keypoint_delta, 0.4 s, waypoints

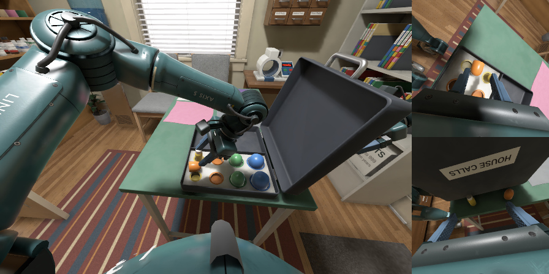R 400 283 328, -77 63 8, 11 0 99, 110. L -14 323 295, -53 84 10, -19 -24 95, 46. Base. Head 6 40. Camera 421, 0 65 76, 100 0 0

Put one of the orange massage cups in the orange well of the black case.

R500500500 L523522492483480509465478506 B500500500
